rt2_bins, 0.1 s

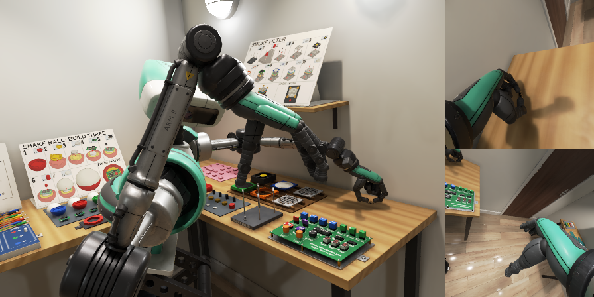R 300 -434 327, 0 -1 -100, 100 0 0, 96, tips 15 -12 123, 21 106 124, 4 106 125, -13 107 122, -28 104 102. L 727 98 22, 2 -1 -100, -97 23 -2, 5, tips 17 -33 106, 18 -60 109, 6 -45 64, -10 -43 57, -22 -41 52. Base. Camera 190 -928 486, 5 98 -21, 99 -7 -9

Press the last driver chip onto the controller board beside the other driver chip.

0 128 128 128 128 128 128 0 128 128 128 128 128 128 128 128 128 128 128 128 128 128 128 127 128 125 128 128 128 255 128 128 128 128 128 128 128 128 128 128 128 128 128 128 128 128 128 128
